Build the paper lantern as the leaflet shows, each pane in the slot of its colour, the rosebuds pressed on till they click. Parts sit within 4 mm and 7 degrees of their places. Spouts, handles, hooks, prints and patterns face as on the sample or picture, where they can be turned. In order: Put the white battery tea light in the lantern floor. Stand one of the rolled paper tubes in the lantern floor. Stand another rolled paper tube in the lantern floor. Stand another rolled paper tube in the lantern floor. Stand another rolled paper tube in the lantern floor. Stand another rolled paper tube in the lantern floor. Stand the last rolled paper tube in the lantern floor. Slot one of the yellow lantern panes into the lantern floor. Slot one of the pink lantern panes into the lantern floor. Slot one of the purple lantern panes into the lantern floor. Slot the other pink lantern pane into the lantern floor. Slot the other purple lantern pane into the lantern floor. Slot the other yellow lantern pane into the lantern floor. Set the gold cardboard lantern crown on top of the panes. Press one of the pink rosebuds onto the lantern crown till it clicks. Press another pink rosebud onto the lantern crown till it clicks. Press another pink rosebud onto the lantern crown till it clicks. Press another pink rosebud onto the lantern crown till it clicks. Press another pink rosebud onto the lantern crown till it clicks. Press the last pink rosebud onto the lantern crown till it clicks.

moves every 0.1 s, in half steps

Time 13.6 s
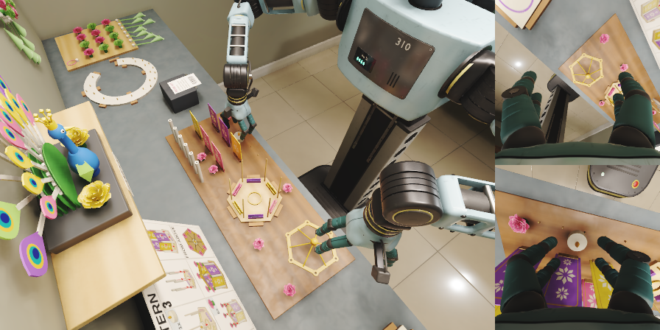C556 R497680411500600500572500430055t519464631i519536631m481536631r481464631e507607486 L558634293500600500402500518112t519566631i519434631m481434631r481566631e634585287

L502500498500498500500
hold
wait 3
L502498502
R500500502 L503498505
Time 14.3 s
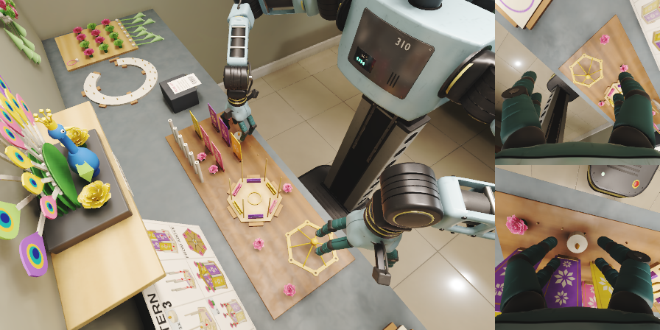C556 R497681412500600500572500430055t519464631i519536631m481536631r481464631e507608485 L558634293500600500401500517112t519566631i519434631m481434631r481566631e634585287

hold
hold
hold
hold
R500508500t500505500i500495500m500495500r500505500
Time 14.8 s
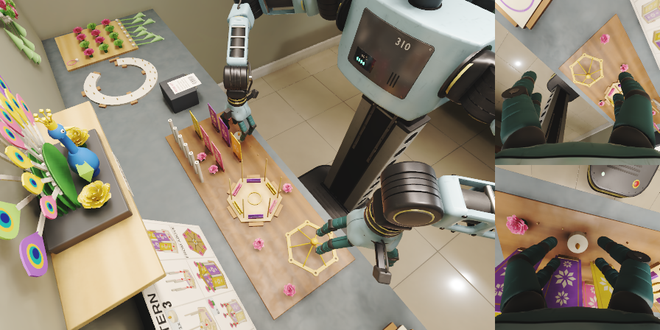C556 R497681412500600500572500430055t519464631i519536631m481536631r481464631e507608486 L558634293500600500402500517112t519566631i519434631m481434631r481566631e634585287

R502518500
R502528500t500505500i500495500m500495500r500505500
R502534502t500505500i500495500m500495500r500505500
R502534502t500505500i500495500m500495500r500505500
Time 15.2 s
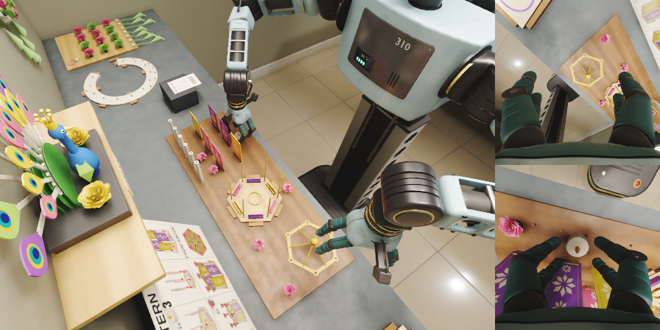C556 R497685411500600500572500430044t519470631i519531631m481531631r481469631e507609485 L558634293500600500402500517112t519566631i519434631m481434631r481566631e634585287

R502530502t500505500i500495500m500495500r500505500
R502518500t500505500i500495500m500495500r500505500
R502508500t500505500i500495500m500495500r500505500
Rt500505500i500495500m500495500r500505500
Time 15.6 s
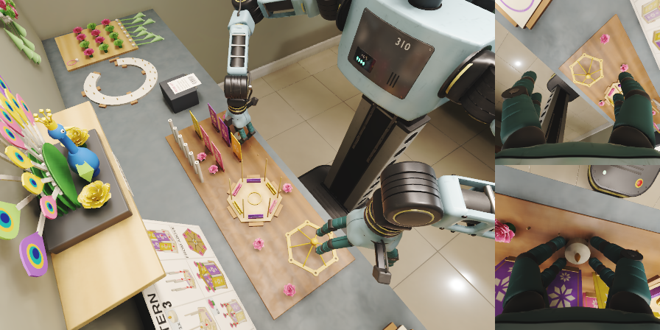C556 R497689411500600500572500430032t519476631i519525631m481525631r481475631e507611484 L558634293500600500402500517112t519566631i519434631m481434631r481566631e634585287

Rt500505500i500495500m500495500r500505500
Rt500505500i500495500m500495500r500505500
Rt500505500i500495500m500495500r500505500
Rt500505500i500495500m500495500r500505500
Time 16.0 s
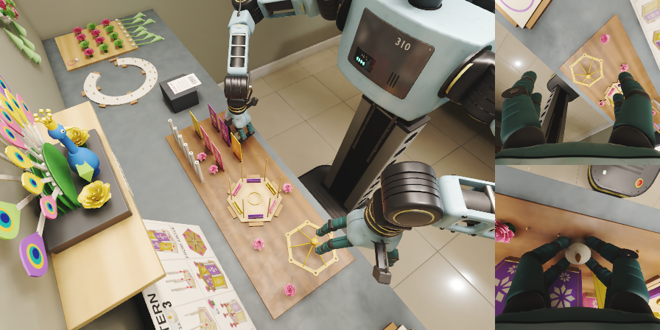C556 R497689411500600500572500430021t519482631i519519631m481519631r481481631e507611484 L558634293500600500402500517112t519566631i519434631m481434631r481566631e634585287

Rt500505500i500495500m500495500r500505500
Rt500499500i500501500m500501500r500505500
R502498502t500503499i500496499m500496499r500503499
R502486502t500507497i500489496m500490496r500509496
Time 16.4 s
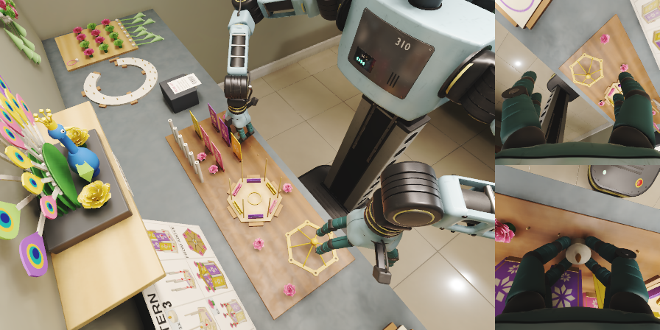C556 R497689411500600500572500430019t519483631i519519631m481519631r481484631e507611484 L558634293500600500402500517112t519566631i519434631m481434631r481566631e634585287

R502470502t500509497i500487495m500487495r500510496
R502440500
R503412496i500489496
R504392484500494500500m500489496r500510496
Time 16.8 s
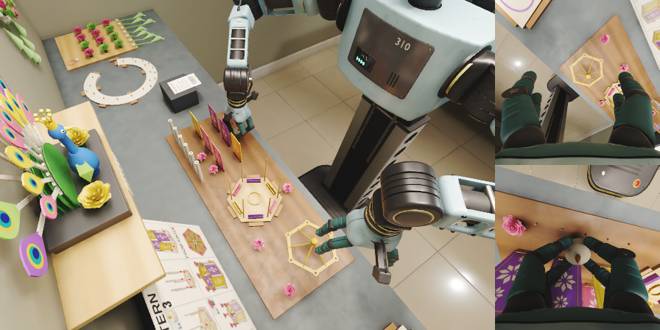C556 R497680411500600500572500430014t519486631i519516630m481516630r481485631e507608486 L558634293500600500402500517112t519566631i519434631m481434631r481566631e634585287

R509384469500488500500t499508497i500487495m500487495r500512495e483466481
R514392446500478500500t499509497i500486495m500486495r500514495
R518404422500470500500t499509496i500485494m500485494r500514494
R523426402502464500500
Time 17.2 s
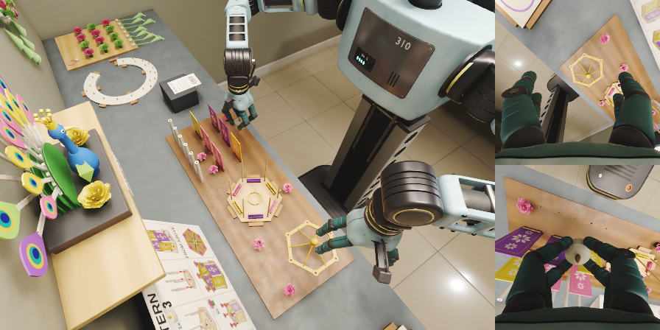C556 R499662403500600499579500439013t519486630i519516630m481516630r481485630e503603480 L558634293500600500402500517112t519566631i519434631m481434631r481566631e634585287

R525444390502460500500t500507497i500488495m500488495r500512495 L502498500
R526462385500456500500t500505498i500490496m500490497r500509496
R528474383498456500500r500509497
R528482381498456500500t499507498i500488496m500489496r500511496 L502498502
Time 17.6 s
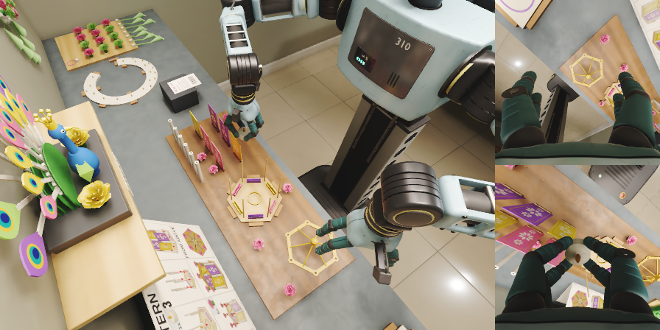C556 R503654383500600501592500461013t519486630i519516630m481516630r481485630e499603459 L558634293500600500402500517112t519566631i519434631m481434631r481566631e634585287

R528488383498456500500t499508497i500487495m500487495r500513495
R526500383498456502500t499509497i500485494m500485494r500515494
R525516387498456502500
R522542398498462502500
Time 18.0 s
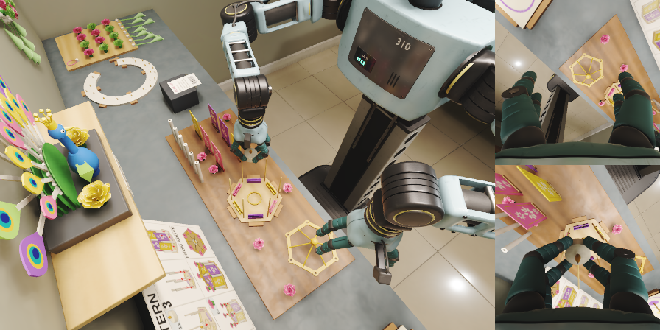C556 R508653362500600501599500486013t519486630i519516630m481515630r481485630e500603438 L558634293500600500402500517112t519566631i519434631m481434631r481566631e634585287

R519564416498468502500
R513586441498478502500
R507600467498486502500
R502604486
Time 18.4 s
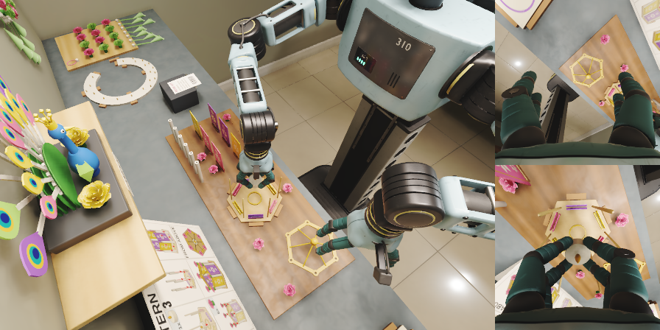C556 R510667350500600501600500502013t519486630i519515630m481515630r481485630e506607426 L558634293500600500402500517112t519566631i519434631m481434631r481566631e634585287

R500602498
R500584502
R499560504
R499532504
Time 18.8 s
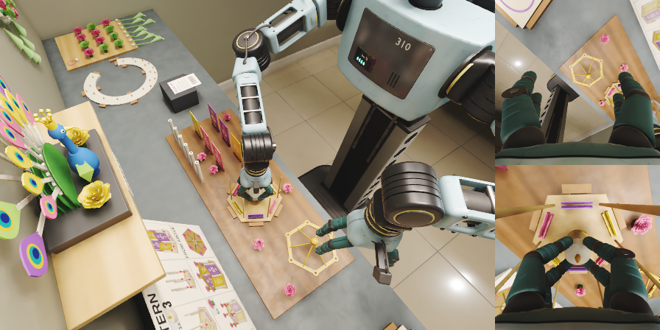C556 R510682349500600501600500503013t519486630i519515630m481515630r481485630e509614424 L558634293500600500402500517112t519566631i519434631m481434631r481566631e634585287

Rt499507497i501488495m501488495r501512495
Rt499505499i501491497m501490497r501509497
R499500504i501491497m501490497
Rt499506498r501510496
Rm501490496r501510496
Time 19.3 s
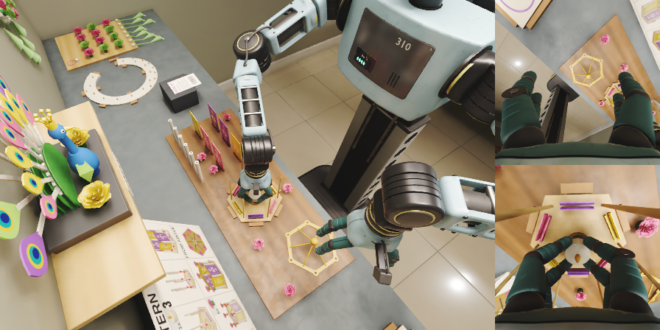C556 R510684349500600500600500503014t519485631i519516630m481516631r481485631e509615425 L558634293500600500402500517112t519566631i519434631m481434631r481566631e634585287

hold
hold
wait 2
R501506504
R501514506500498500500
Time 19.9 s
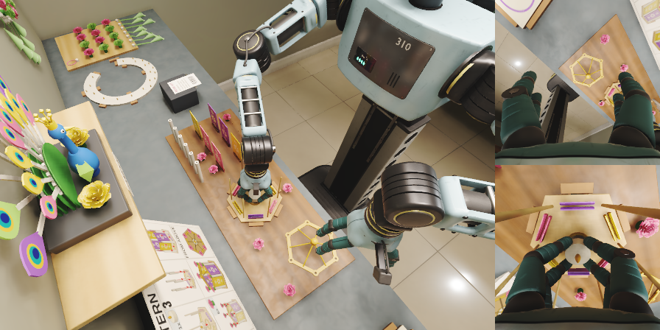C556 R510684349500600500600500503013t519486631i519516631m481516630r481485630e509615425 L558634293500600500402500517112t519566631i519434631m481434631r481566631e634585287

R501518506
R501518504
R501512504
hold
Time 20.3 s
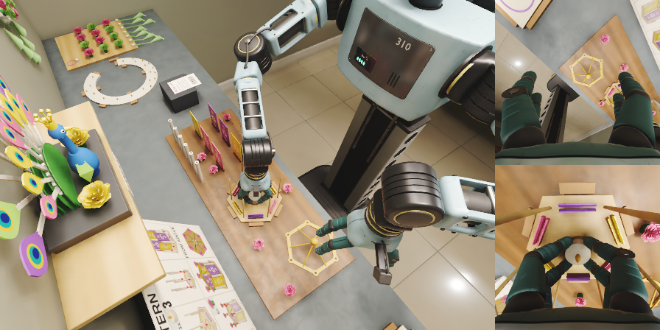C556 R510687349500600500600500504013t519486631i519516631m481516631r481485630e510616425 L558634293500600500402500517112t519566631i519434631m481434631r481566631e634585287

hold
Ri501489496m501489496r501511496
Ri501490496m501490496r501510496
Rt499504498i501492497m501492497r501507497
R502498502t500501499i500497499m500497499r500503499
R502496502t500499500i500501500m500501500r500499500
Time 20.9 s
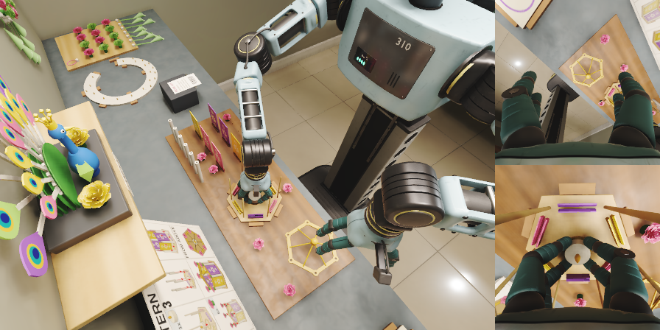C556 R510687350500600500600500504015t519485630i519516631m481516630r481484631e510616425 L558634293500600500402500517112t519566631i519434631m481434631r481566631e634585287

R502490502t500497500i500504500m500503500r500497500
R500482502t500495500i500505500m500505500r500495500
R500462502t500491500i500508500m500508500r500492500
R500438502m500507500
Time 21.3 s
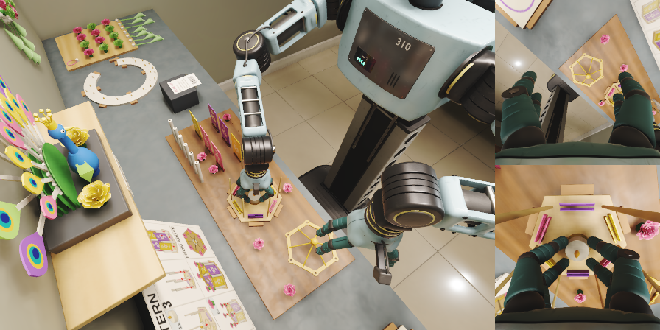C556 R510683350500600500600500504028t519478631i519523631m481522631r481478631e509615425 L558634293500600500402500517112t519566631i519434631m481434631r481566631e634585287

R499408504t500496500i500503500m500503500r500496500
R495388505500496500500r500499500
R482382509500488500500
R467388515500478498500
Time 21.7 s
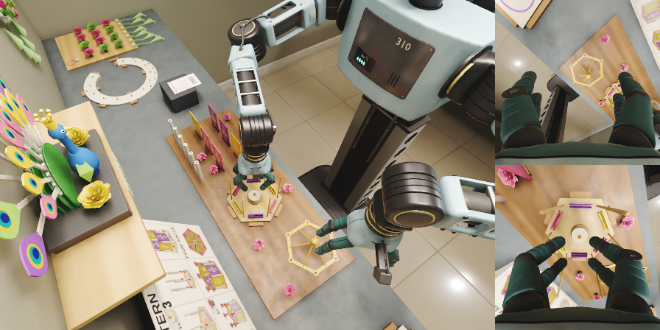C556 R509667350499600500600501506032t519475631i519525631m481524631r481476631e505607427 L558634293500600500402500517112t519566631i519434631m481434631r481566631e634585287

R452410521500468498500
R442438525500460500500
R437466527500458500500
R435486527500456500500
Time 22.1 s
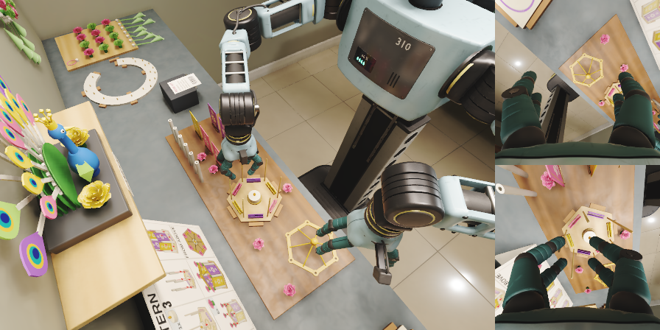C556 R498654354500600500595500531032t519475631i519525631m481524631r481476631e503601431 L558634293500600500402500517112t519566631i519434631m481434631r481566631e634585287

R435498527500456500500
R435506527500456500500
R435510527500456502500
R435512529500456502500
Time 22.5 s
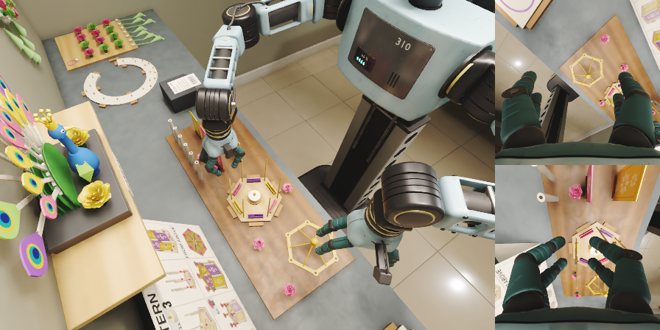C556 R487655358500600500584500555032t519475631i519525631m481524631r481476631e501600433 L558634293500600500402500517112t519566631i519434631m481434631r481566631e635585287

R435516529500456502500
R435518527500456500500
R437526527500456500500
R442532525500460502500
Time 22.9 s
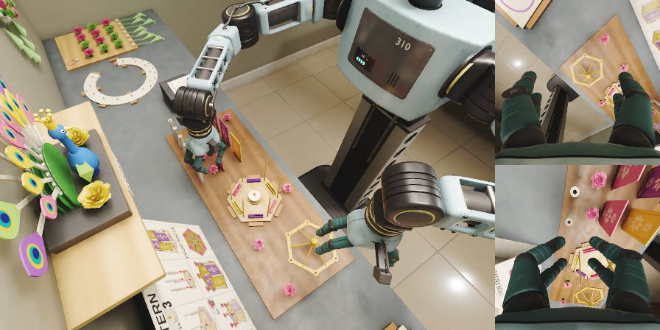C556 R475659362501600500566499575032t519475631i519525631m481524631r481476631e501601435 L558634293500600500402500517112t519566631i519434631m481434631r481566631e635585287

R459540518500472502500
R478542511500484502500
R493540505
R499532504
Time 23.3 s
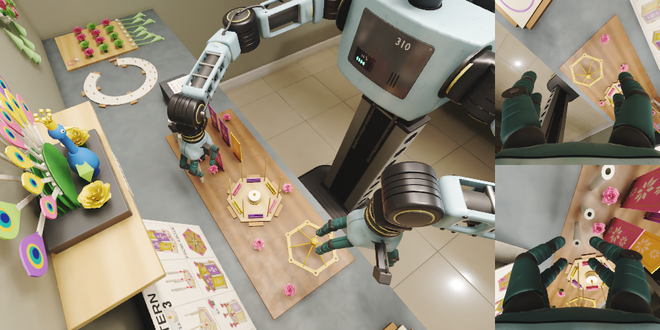C556 R471667364501600500558499581032t519475631i519525631m481524631r481476631e502603434 L558634293500600500402500517112t519566631i519434631m481434631r481566631e635585287

R502520502
hold
hold
hold
hold
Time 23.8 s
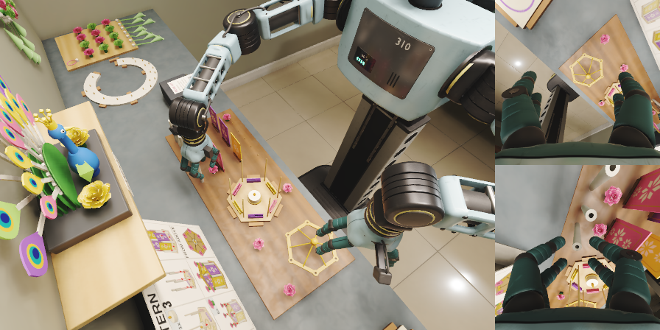C556 R471668364500600500558500581032t519475631i519525631m481524631r481476631e502604434 L558634293500600500402500517112t519566631i519434631m481434631r481566631e635585287

R502500502t499511500i500489500m500489500r500511500
R504502503
Rt500511500i500489500m500489500r500511500
Rt500502499i500496499m500496499r500504499
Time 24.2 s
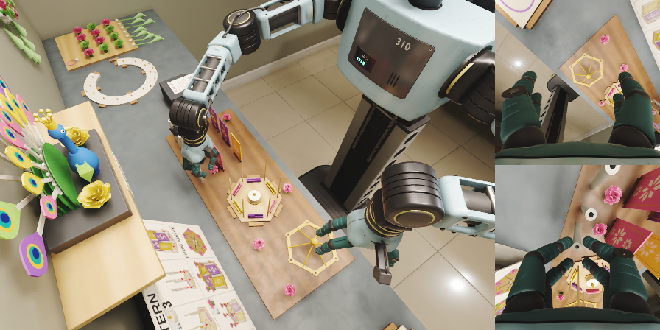C556 R471669364500600500558500581010t519487631i519514631m481514631r481486631e502604434 L558634293500600500402500517112t519566631i519434631m481434631r481566631e635585287

Rt500505498i500491497m500492497r500509497
Rt500501500i500499500m500499500r500501500
Rt500504500i500495499m500495499r500505499
Rt500506498i500491496m500493497r500507497
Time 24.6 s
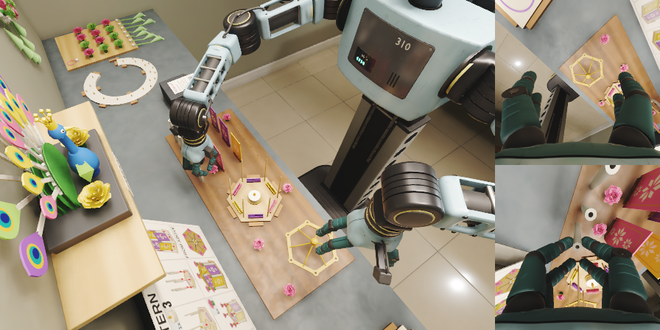C556 R471669364500600500558500581007t518488631i519512630m481509629r481491630e502604434 L558634293500600500402500517112t519566631i519434631m481434631r481566631e635585287

Rt500507497i500488495m500491496r500509496
Rt500508497i500488495m500492497r500508497
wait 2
R502486502
R502472502
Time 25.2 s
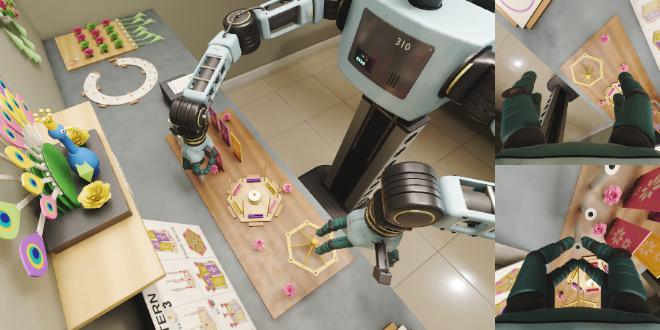C556 R471668364500600500558500581006t518489630i519511630m481506629r481494629e502604434 L558634293500600500402500517112t519566631i519434631m481434631r481566631e635585287

R502458500
R506450499
R518440489
R536432479
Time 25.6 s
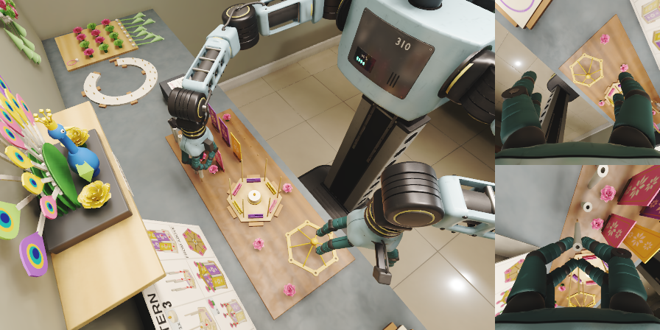C556 R473659362500600500558500581006t518489630i519511630m481506629r481494629e501601434 L558634293500600500402500517112t519566631i519434631m481434631r481566631e635585287

R552420465
R565414459
R570410454
R572410454
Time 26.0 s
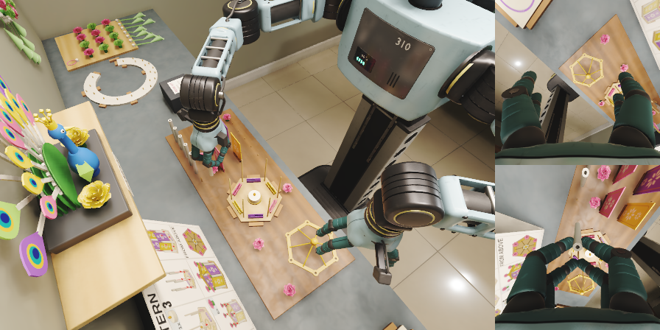C556 R484644355500600500558500581006t518489630i519511630m481506629r481494629e502595430 L558634293500600500402500517112t519566631i519434631m481434631r481566631e635585287

R569412456
R565420459
R554438466498498500500
R542460474
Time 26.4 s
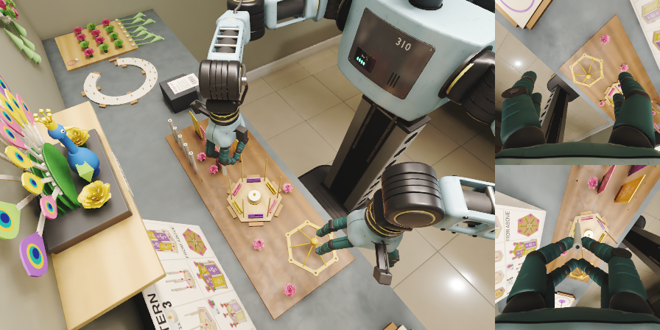C556 R494631347499600500558501581006t518489630i519511630m481506629r481494629e505589423 L558634293500600500402500517112t519566631i519434631m481434631r481566631e635585287

R524488487
R511506496500500498500
hold
R502506502
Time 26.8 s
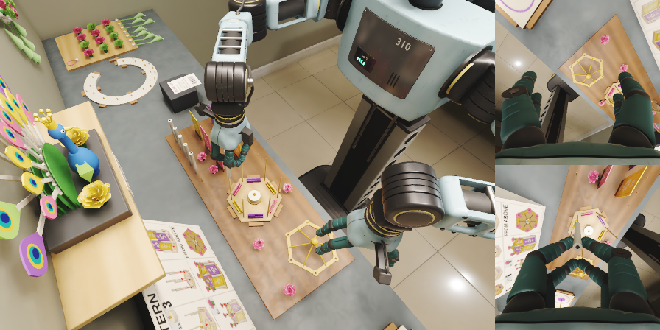C556 R496631346500600500558500582006t518489630i519511630m481506629r481494629e506588421 L558634293500600500402500517112t519566631i519434631m481434631r481566631e634585287

hold
hold
R501500504
hold
R499510504
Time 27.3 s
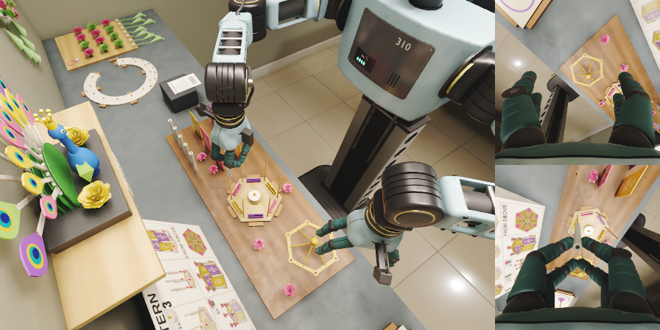C556 R496632346500600500558500582006t518489630i519511630m481506629r481494629e506588421 L558634293500600500402500517112t519566631i519434631m481434631r481566631e635585287

R499518506500500502500
R501524506
R501524504
R501526504
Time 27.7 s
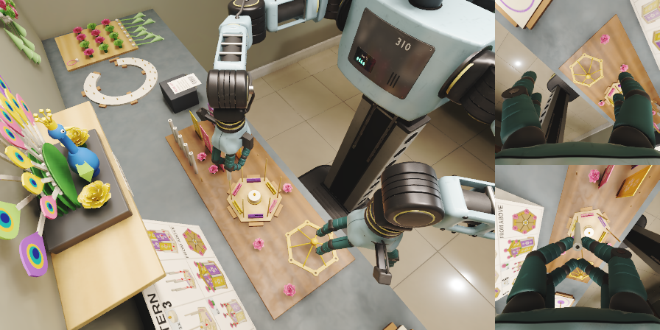C556 R496636346500600500558500582006t518489630i519511630m481506629r481494629e506590422 L558634293500600500402500517112t519566631i519434631m481434631r481566631e635585287

R500534502
R499556504
R499578504
R501596504
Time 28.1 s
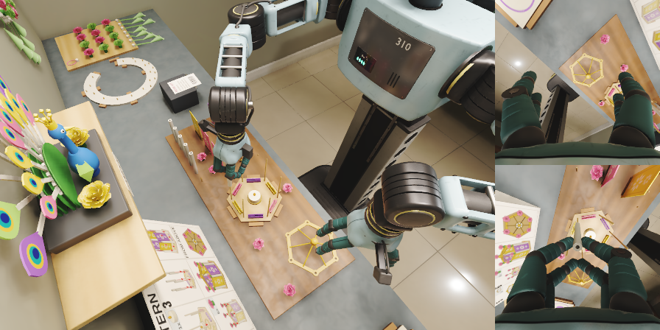C556 R496647346500600500558500582006t518489630i519511630m481506629r481494629e505594422 L558634293500600500402500517112t519566631i519434631m481434631r481566631e635585287

R502602502
R502596502
R502582502
R501560504
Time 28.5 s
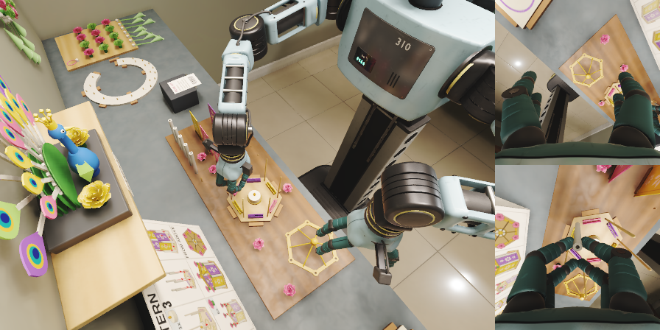C556 R496663346500600500558500582006t518489630i519511630m481506629r481494629e507602422 L558634293500600500402500517112t519566631i519434631m481434631r481566631e635585287

R501538504
R501520504
hold
hold
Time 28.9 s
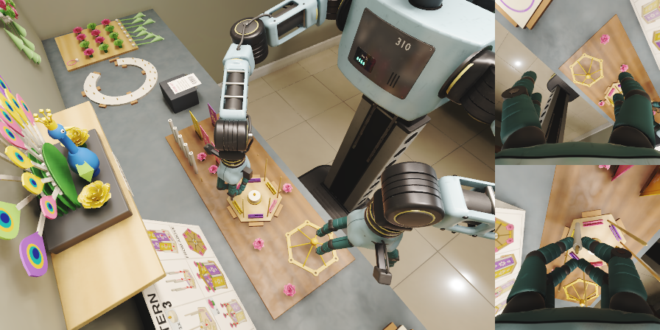C556 R496667346500600500558500582006t518489630i519511630m481506629r481494629e507604422 L558634293500600500402500517112t519566631i519434631m481434631r481566631e635585287

hold
R500496502t500505498i500491497m500495498r500505498
R500494502t500502499i500497499m500498499r500502499
R502488502t500499500i500501500m500501500r500499500
R501480504t500497500i500503500m500503500r500497500
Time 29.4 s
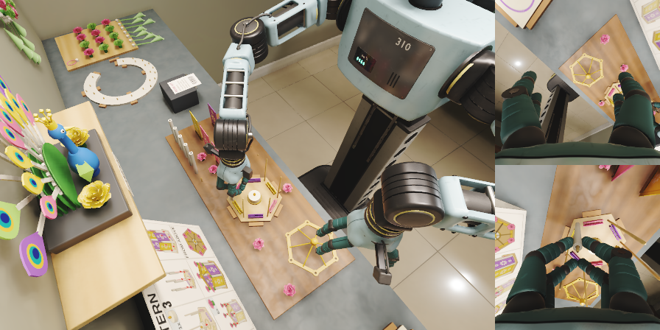C556 R496666346499600500558501582009t518488630i519513631m481507629r481493629e507604422 L558634293500600500402500517112t519566631i519434631m481434631r481566631e635585287

R499458506t500495500i500505500m500505500r500495500
R495438509t500492500i500507500m500509501r500490501
R476440525t500494501i500505501m500509502r500490502
R453454543m500508502
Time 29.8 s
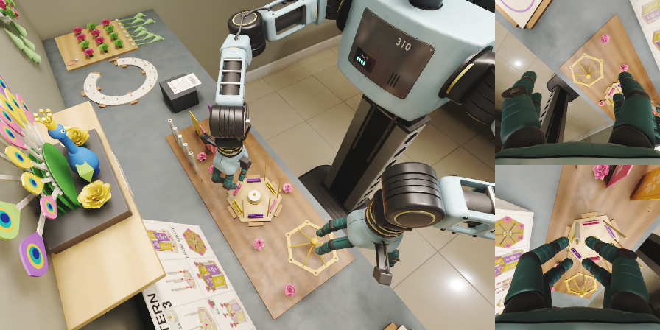C556 R494657348499600500558501582022t518480631i519519631m481516630r481484630e505600424 L558634293500600500402500517112t519566631i519434631m481434631r481566631e635585287

R430482564i500501500r500495501
R413504580
R404518587
R404524589m500501500
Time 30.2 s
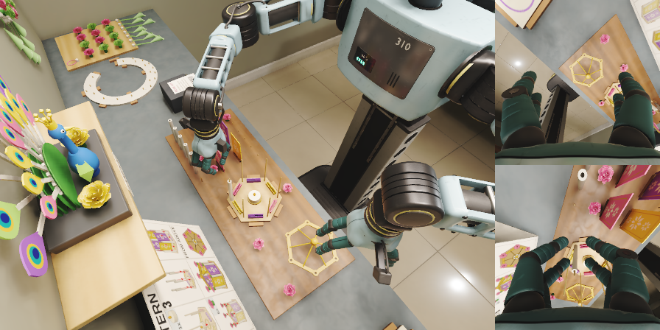C556 R478657361500600500558501582023t518480631i519519631m481519631r481480631e501599434 L558634293500600500402500517112t519566631i519434631m481434631r481566631e635585287

R411526580
R425528567
R450534547
R476538527
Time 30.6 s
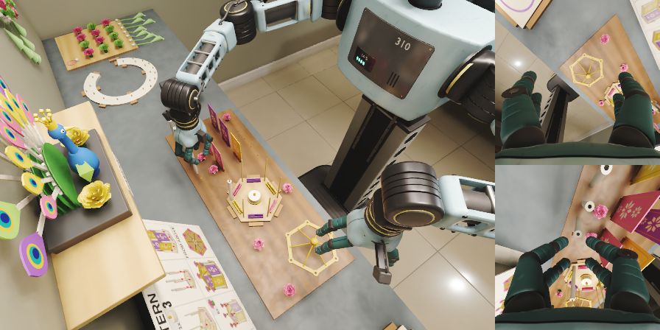C556 R466663371500600500558500582023t518480631i519519631m481520631r481480631e500601441 L558634293500600500402500517112t519566631i519434631m481434631r481566631e635585287

R492536511
R499532504
R502520502500500500500
hold
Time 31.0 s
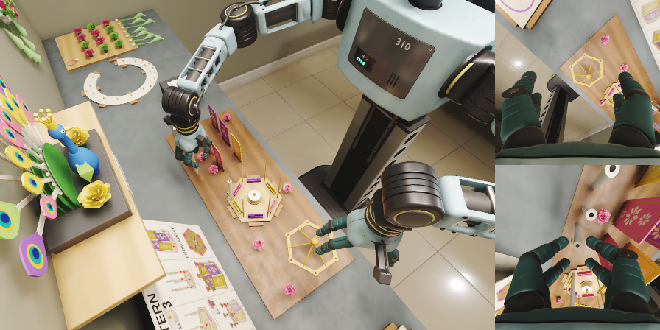C556 R466668372500600500558500582023t518480631i519519631m481520631r481480631e500603441 L558634293500600500402500517112t519566631i519434631m481434631r481566631e635585287

hold
hold
R502502502t500505500i500496500m500495500r500504500
R502504500
R504504501t500505500i500496500r500504500
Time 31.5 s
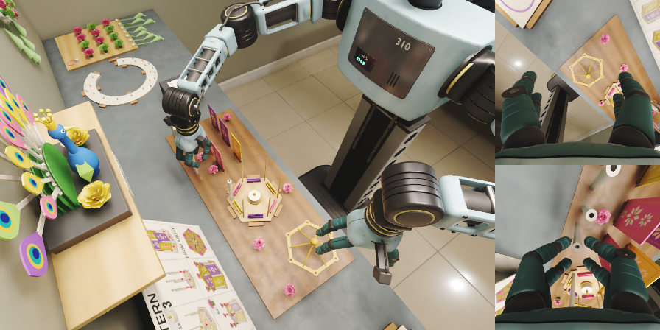C556 R466669372500600500558500582016t518484631i519517631m481516631r481483631e500604440 L558634293500600500402500517112t519566631i519434631m481434631r481566631e635585287

Rt500505500i500496500m500495500r500504500
Rt500505500i500496500m500495500r500504500
Ri500496500r500504500
Rt500502499i500497499m500497499r500503499
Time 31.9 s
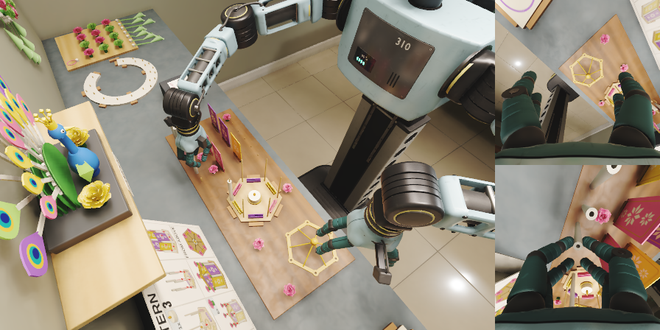C556 R466669372500600500558500582008t518488631i519513631m481511631r481487631e500604440 L558634293500600500402500517112t519566631i519434631m481434631r481566631e635585287

Rt500505497i500493497m500494497r500506497
Rt500508496i500488495m500490495r500510495
Rt500508497i500488495m500490496r500510496
R502492502
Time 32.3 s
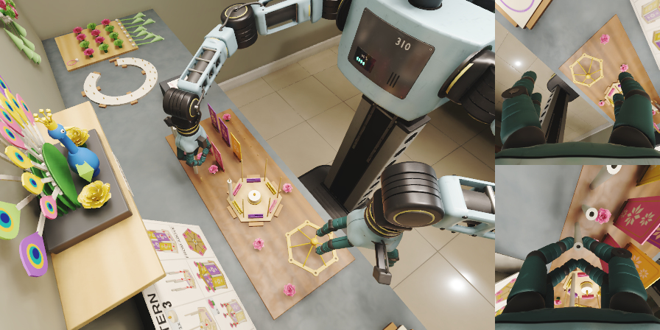C556 R466669372500600500558500582006t518490630i519512630m481506628r481493628e500604440 L558634293500600500402500517112t519566631i519434631m481434631r481566631e635585287

R502478502
R502452500
R507422497
R521402483
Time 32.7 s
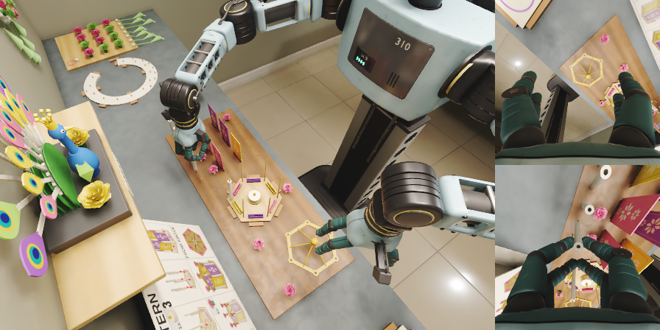C556 R466660371500600500558500582006t518490630i519512630m481506629r481493628e499601441 L558634293500600500402500517112t519566631i519434631m481434631r481566631e635585287

R538396465
R557402444
R571414430
R579428421
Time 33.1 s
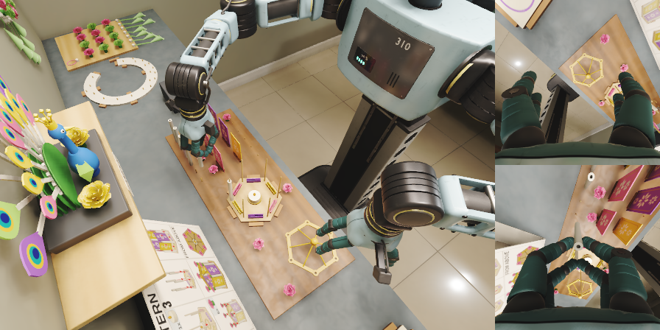C556 R476643361500600500558500582006t518490630i519512630m481506629r481493628e500594436 L558634293500600500402500517112t519566631i519434631m481434631r481566631e635585287

R583438418
R586446416
R586452416
R583456418
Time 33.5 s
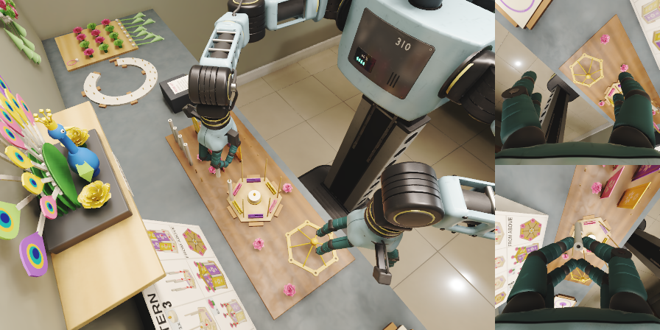C556 R491634346500600500558500582006t518490630i519512630m481506629r481493628e505589423 L558634293500600500402500517112t519566631i519434631m481434631r481566631e635585287

R583460422
R576468429
R566482437
R550498453
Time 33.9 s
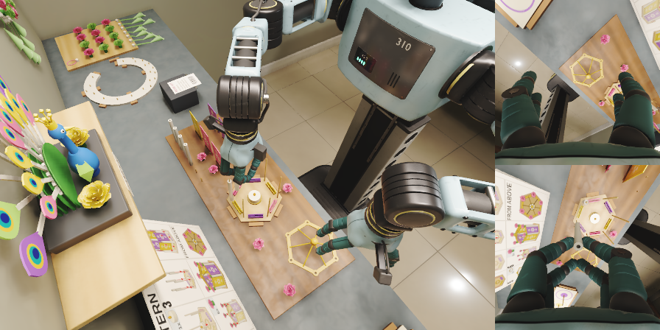C556 R503629333500600500558500582006t518490630i519512630m481506629r481493628e515585409 L558634293500600500402500517112t519566631i519434631m481434631r481566631e634585287

R528514474
R511520492
hold
hold
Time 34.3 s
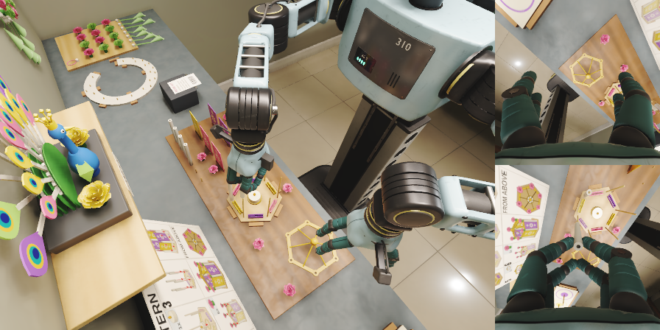C556 R506632331500600500558500582006t518490630i519512630m481506629r481493628e518586406 L558634293500600500402500517112t519566631i519434631m481434631r481566631e634585287

hold
hold
R503508505502500498500
R503518505
